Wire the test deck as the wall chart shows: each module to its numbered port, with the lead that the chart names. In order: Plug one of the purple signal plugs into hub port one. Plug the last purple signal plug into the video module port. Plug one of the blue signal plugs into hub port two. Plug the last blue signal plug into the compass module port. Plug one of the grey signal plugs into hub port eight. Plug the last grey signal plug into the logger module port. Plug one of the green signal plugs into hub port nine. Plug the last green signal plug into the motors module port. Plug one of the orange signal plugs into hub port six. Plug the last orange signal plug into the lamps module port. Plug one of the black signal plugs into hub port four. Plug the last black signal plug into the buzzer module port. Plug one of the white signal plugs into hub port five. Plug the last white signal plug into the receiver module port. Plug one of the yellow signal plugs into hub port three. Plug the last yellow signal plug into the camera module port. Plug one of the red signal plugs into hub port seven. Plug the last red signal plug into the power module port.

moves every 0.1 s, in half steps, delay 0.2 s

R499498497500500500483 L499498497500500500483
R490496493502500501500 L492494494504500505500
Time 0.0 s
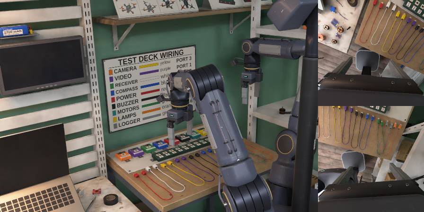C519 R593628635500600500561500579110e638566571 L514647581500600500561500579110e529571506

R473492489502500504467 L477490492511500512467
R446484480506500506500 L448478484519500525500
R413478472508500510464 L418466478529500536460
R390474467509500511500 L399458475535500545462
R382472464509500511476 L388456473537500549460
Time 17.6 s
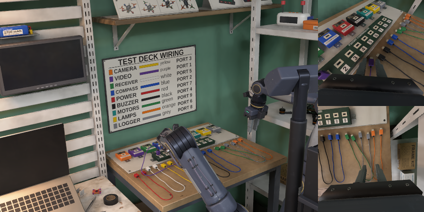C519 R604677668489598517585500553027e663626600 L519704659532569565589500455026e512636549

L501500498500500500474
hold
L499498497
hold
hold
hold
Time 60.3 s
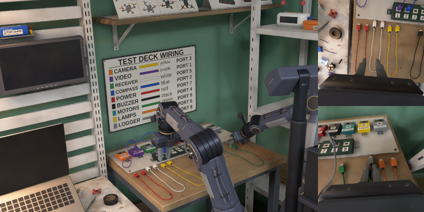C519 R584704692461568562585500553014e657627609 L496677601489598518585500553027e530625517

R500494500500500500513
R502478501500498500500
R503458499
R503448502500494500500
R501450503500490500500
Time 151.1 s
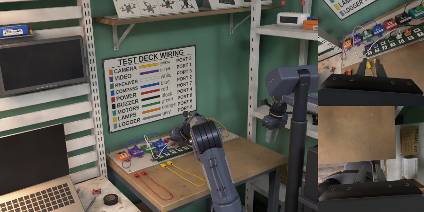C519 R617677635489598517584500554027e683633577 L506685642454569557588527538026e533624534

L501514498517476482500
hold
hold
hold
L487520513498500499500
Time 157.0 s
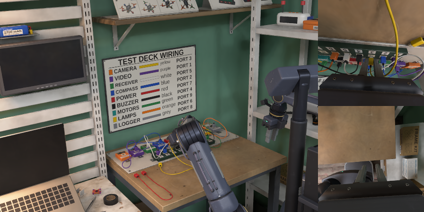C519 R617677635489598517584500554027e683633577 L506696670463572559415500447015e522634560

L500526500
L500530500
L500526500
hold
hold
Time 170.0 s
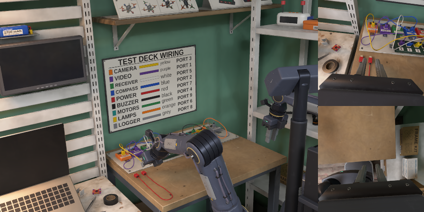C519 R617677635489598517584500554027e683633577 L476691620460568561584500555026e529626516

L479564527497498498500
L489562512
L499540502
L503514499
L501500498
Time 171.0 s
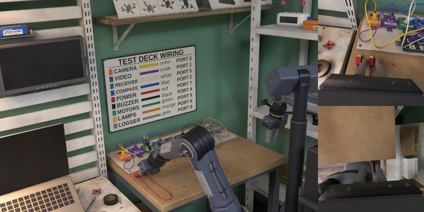C519 R617677635489598517584500554027e683633577 L473704624460570560583500555016e524627526

hold
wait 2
L501482498
L501462498500502500500
L508430503499504502500
L521410512498510503500
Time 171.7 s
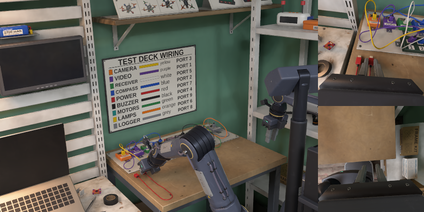C519 R617677635489598517584500554027e683633577 L473701624461570560583500555015e525627525

L553412529497520505500
L582434543496530507500
L601460554496536509500
L608476558496538509500
L611488561496536509500
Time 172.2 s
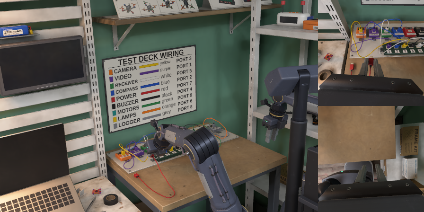C519 R617677635489598517584500554027e683633577 L487683633469570564592506538015e527626521

L613492562496536509500
L608496558498536511500
L609496559498538511500
L609498559498538511500
L611498561498538511500
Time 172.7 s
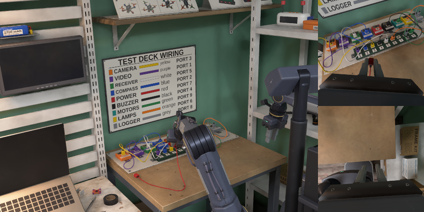C519 R617677635489598517584500554027e683633577 L515682648484570570599516506015e526626530

L609500559498536511500
L611502558500536510500
L606502557500536510500
L611500558500538510500
L608500558500536510500
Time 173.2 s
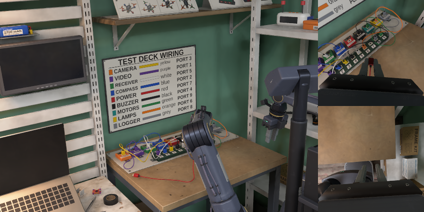C519 R617677635489598517584500554027e683633577 L543682664501571571593525474015e527628547

L608502558502536511500
L611502561503538509500
L607500556503536509500
L588500545503528507500
L561498531504522508500
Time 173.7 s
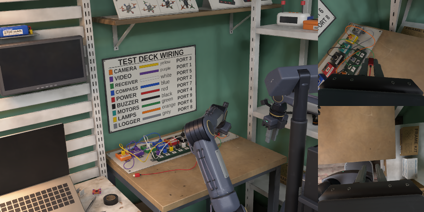C519 R617677636489598517584500554027e683633577 L571683680517571568578533446015e531634567

L517496514507520519500
L478496500508522534500
L445494489512532557500
L428494485512544578500
L421492485507550589500
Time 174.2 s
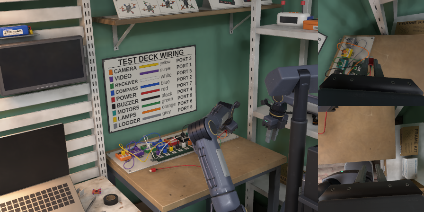C519 R617677636489598517584500554027e683633577 L573683683514572568554552434015e533636572

L421494485501550592500
L420494487496552592500
L422494486488552589500
L422502486481552589500
L429510488475552587500
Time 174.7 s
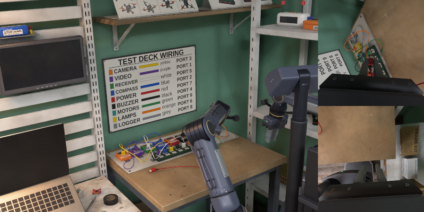C519 R617677636489598517584500554027e683633577 L553681680488573568470562428015e531635568

L447526500468550582500
L468536515467546574500
L487530520474534553500
L493516514484520530500
L496504507492508512500
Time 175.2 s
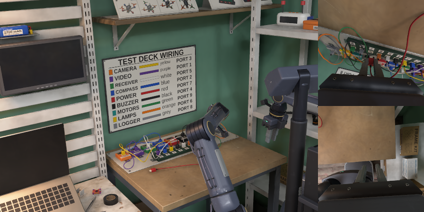C519 R617677636489598517584500554027e683633577 L542688682465573559418506444015e533638575

L497500501498502503500
L499498497
hold
hold
hold
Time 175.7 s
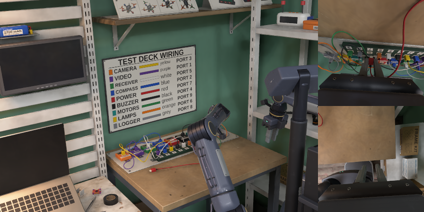C519 R617677636489598517584500554027e683633577 L541689683463573557415499447015e534639576

L500514500
L499528502e490510508
L498534503
L496528507
L491518520
L485508533
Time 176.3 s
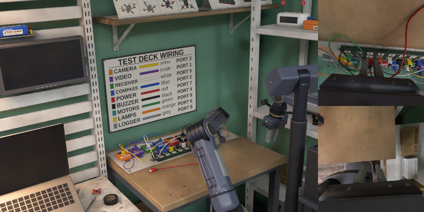C519 R617677636489598517584500554027e683633577 L541695684463573557415499447015e533641578

L485500533
L488498521
L494500508
L499504502
L498512499
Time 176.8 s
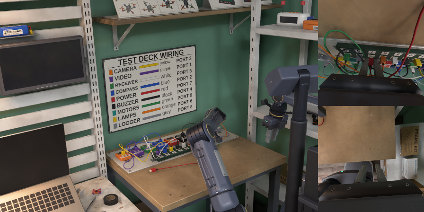C519 R617677636489598517584500554027e683633577 L538696690463573557416500447015e533645583

L498520499
L498522499
L498528499498502499500
L498528499
L498524499
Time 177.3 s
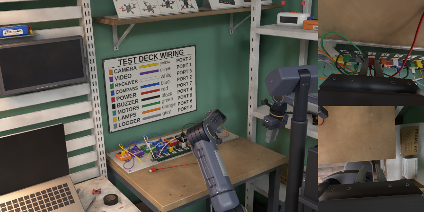C519 R617677635489598517584500554027e683633577 L538698690463572559415500447015e533645583

hold
hold
L499514502
L500504500495500497511
L498502499
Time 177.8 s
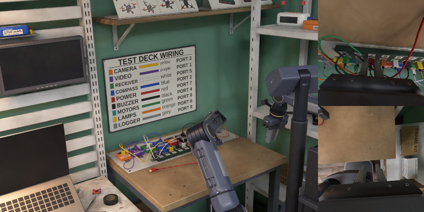C519 R617677635489598517584500554027e683633577 L538698690463572559415500447015e533645583

hold
hold
hold
L501498498
L501496498
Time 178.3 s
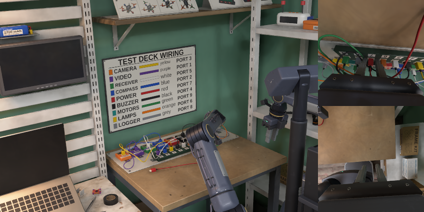C519 R617677636489598517584500554027e683633577 L538698690464573558415500447026e533645583

L504490493
L508478484
L514456476
L516436472501496498500
L514422476506480492500
L506418477512460482500
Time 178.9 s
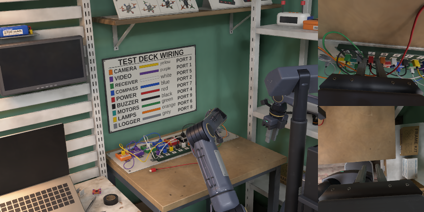C519 R617677636489598517584500554027e683633577 L540692687464573558415500447026e534642580

L485428468525434471500
L463444455533416462500
L448462445537408462500
L442474439540406462500
L439486437542406466500
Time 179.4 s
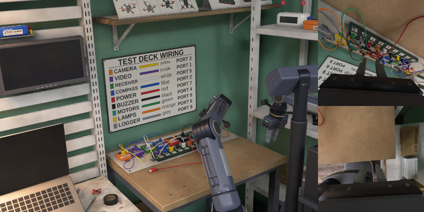C519 R617677636489598517584500554027e683633577 L536675679453573550454529416026e539637575

L437488436546406468500e492484473
L436492438549406470500
L436496438550406473500
L438498439552406477500
L438498439554408481500
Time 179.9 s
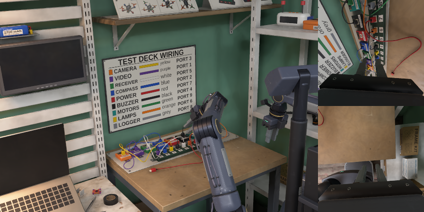C519 R617677636489598517584500554027e683633577 L521672664439571534537564433026e537632567

L438500439554408484500
L436502438556406485500
L436504438557406490500
L436506438558406493500
L439512440557408498500
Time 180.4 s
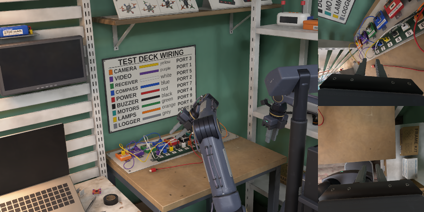C519 R617677636489598517584500554027e683633577 L505673648430570513572568516026e537630562

L441520441557410502500
L448538448559408506500
L459554460558410508500
L477566477557408512500
L492560490555414515500
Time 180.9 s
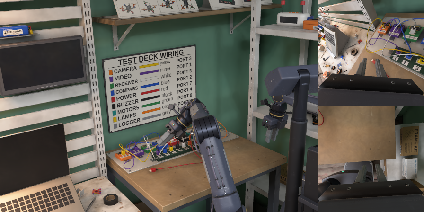C519 R617677635489598517584500554027e683633577 L490679634428569490525539589026e536631563

L499546497545428516500e506524545
L499528497533448512500e500520532
L499512497519470508500
hold
L501498498
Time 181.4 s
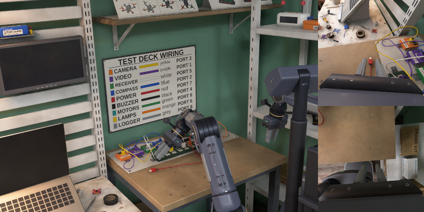C519 R617677636489598517584500554027e683633577 L488691633432568472464501593026e537636573

hold
L497504498
L484522492499500497500
L471544485501500496500
L474562485
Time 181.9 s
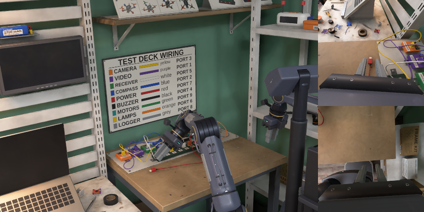C519 R617677636489598517584500554027e683633577 L487693632432568472462500592026e537636573

L487564491501498498500
L498544496
hold
hold
L501498498501500498474
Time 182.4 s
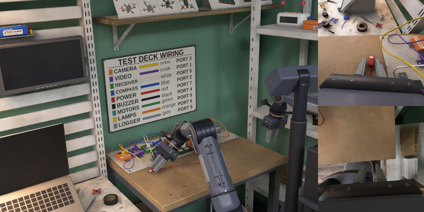C519 R617677636489598517584500554027e683633577 L483705630434569471461501592026e535638574

hold
hold
hold
hold
hold
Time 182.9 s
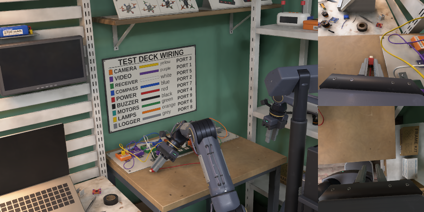C519 R617677636489598517584500554027e683633577 L483705630434570472461501592015e534637574

L499486497
L499468497500502500500
L502442501497508501500
L507420504489516498500
L516412516475542490500
L527412528461568486500
L538418537450584485500
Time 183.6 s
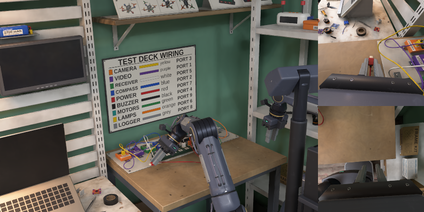C519 R617677636489598517584500554027e683633577 L484692631433569474469506595015e535634570

L546424546445590489500
L547432551442590492500
L551434556441594494500
L553440557443592498500
L553442560444592501500
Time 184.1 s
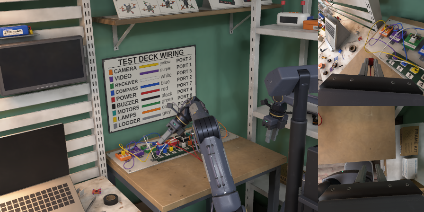C519 R617677636489598517584500554027e683633577 L495673643429570495542548577015e538633568

L552448566443594505500
L546456572443592510500
L539466582443594512500
L532478589446594516500
L521496591448594520500
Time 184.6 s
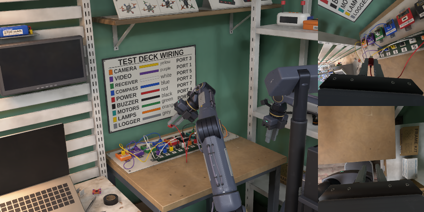C519 R617677636489598517584500554027e683633577 L507659660432571517571570495015e542637576

L511510594448596523500
L501526592450596527500
L494538588454594529500
L490548583454594532500
L490556575458594534500
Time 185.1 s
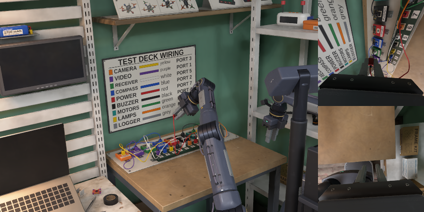C519 R617677636489598517584500554027e683633577 L511662684441572537520558421015e543649590

L492568555461592536500
L495576533464588536500e436492476
R499498497 L494576520468584536500
L490570518471580536500
L487552515479560527500
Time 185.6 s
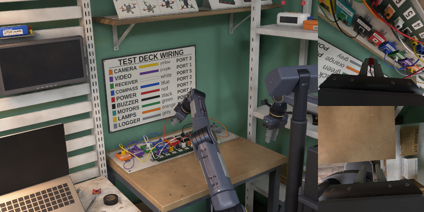C519 R617677636489598517584500554027e683633577 L509678699455573552441520422015e532653591

L487530515488534514500
L492512512
hold
L499498497502500501500
hold
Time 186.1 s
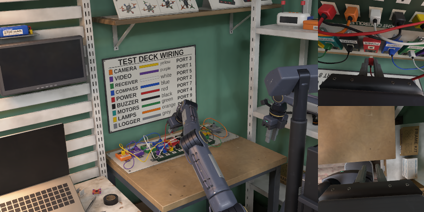C519 R617677636489598517584500554027e683633577 L506688703464573558415500447015e528657592

hold
hold
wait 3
L501496498
hold
hold
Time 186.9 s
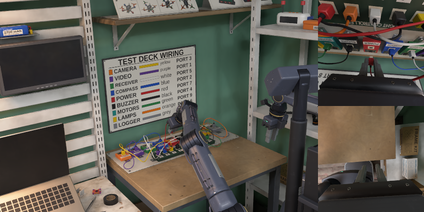C519 R617677636489598517584500554027e683633577 L506688703464573558415500447015e527656591

hold
L501514498
L503528499
L503534499
L501528498
L499522497
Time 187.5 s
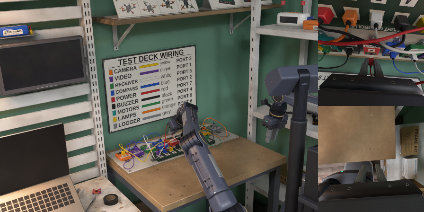C519 R617677636489598517584500554027e683633577 L507693704463573558415500447015e527656591

L499516497
L499516497
L499516497
L499520497
L498526499
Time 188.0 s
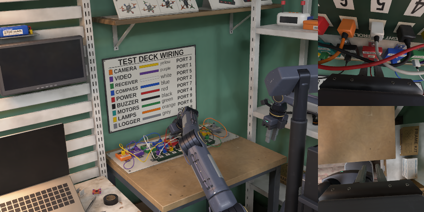C519 R617677636489598517584500554027e683633577 L507697703463572559415500447015e526656591

L498530499
L498528499
L498522499
hold
hold
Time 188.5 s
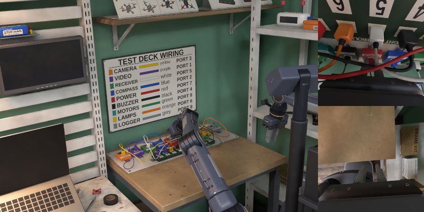C519 R617677635489598517584500554027e683633577 L507698703463571560415500447015e525656590

L498512499
L498504499496500499511
L500502500
L499502497498500499500
hold
hold
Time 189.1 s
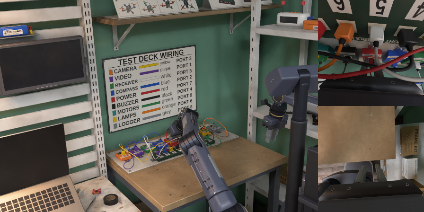C519 R617677636489598517584500554027e683633577 L507698703463572558415500447015e526656591

L501498498
L502494497
L507484490
L512466479
L516430472501496498500
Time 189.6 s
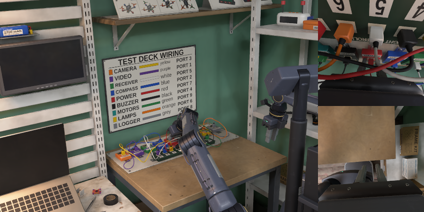C519 R617677636489598517584500554027e683633577 L507698703464573558415500447026e526656590

L517400468504490491500
L516386458509470472500
L515392442514448454500
L518420413518430442500
L521456384518420437500e483440418
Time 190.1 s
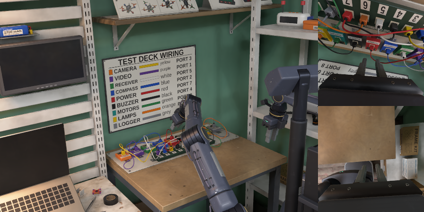C519 R617677636489598517584500554027e683633577 L512675693465576556429517432026e529647584

L519486368518416437500
L519500365517414439500
L512508361514410440500
L502512361512408443500
L486516363510408446500
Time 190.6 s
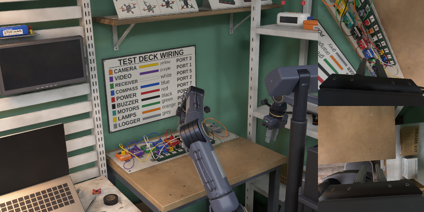C519 R617677636489598517584500554027e683633577 L517669662472584545509550414026e525632558

L475516365509406448500
L461516368507404450500
L452516371505402453500
L445518371504400455500
L443518377504402459500
